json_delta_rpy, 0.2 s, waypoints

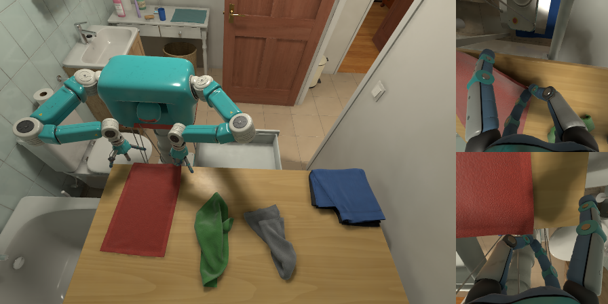R 284 -109 911, 8 7 -99, -78 -62 -10, 0, tips 0 -6 122, 87 0 115, 0 5 123, -90 0 114. L 296 158 914, 8 -7 -99, -79 61 -11, 0, tips 0 2 123, 77 0 122, 0 -10 123, -83 0 119. Base. Camera 883 376 1881, -57 2 -82, -3 100 4

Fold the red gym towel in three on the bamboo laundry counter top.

{"right": {"position": {"x": -4.3, "y": 2.3, "z": -6.7}, "rotation": {"roll": 1.5, "pitch": -1.7, "yaw": 1.7}, "grip": 0.23, "thumb": {"thumb_x": 0.0, "thumb_y": -16.4, "thumb_z": 1.1}, "index": {"index_x": 7.9, "index_y": 0.0, "index_z": -6.2}, "middle": {"middle_x": 0.0, "middle_y": 17.7, "middle_z": 0.5}, "ring": {"ring_x": -5.4, "ring_y": 0.0, "ring_z": -4.9}}, "left": {"position": {"x": 0.0, "y": -0.4, "z": 0.1}, "thumb": {"thumb_x": 0.0, "thumb_y": -22.1, "thumb_z": -17.0}, "index": {"index_x": -0.2, "index_y": 0.0, "index_z": 0.1}, "middle": {"middle_x": 0.0, "middle_y": 31.9, "middle_z": -24.3}, "ring": {"ring_x": -2.5, "ring_y": 0.0, "ring_z": -2.0}}, "base": {"forward": -0.1, "left": 0.0, "turn_left": 0.0}}
